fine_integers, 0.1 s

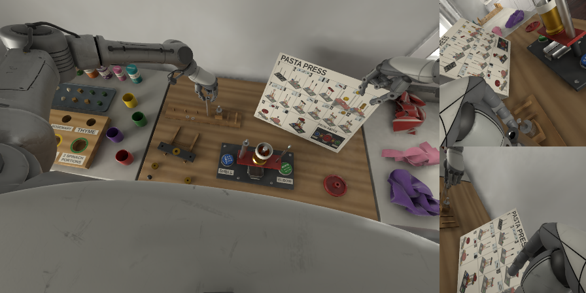R 529 -369 1155, 1 0 -100, 82 58 1, 14, tips 15 30 134, 17 72 136, 7 47 80, -11 44 72. L 615 137 938, 0 0 -100, 0 100 0, 9, tips 16 -33 134, 17 -69 136, 7 -47 80, -11 -43 71. Base. Head 9 66. Camera 115 8 1582, 40 6 -91, 15 -99 0
52858,-36874,115470,14404,27833,105,1374,1514,2964,13394,1659,7182,13561,715,4735,7985,-1082,4382,7160,61532,13706,93761,-19,-31400,24,900,1559,-3259,13425,1662,-6891,13561,704,-4669,7998,-1071,-4344,7106,0,0,0,1510,11492

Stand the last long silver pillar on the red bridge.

52859,-36852,115480,14404,27832,108,1394,1525,2950,13397,1695,7211,13560,710,4743,8003,-1082,4382,7170,61536,13715,93782,-19,-31404,25,550,1559,-3611,13327,1709,-6192,13462,618,-4683,8002,-1069,-4344,7116,5,4,1,1507,11487
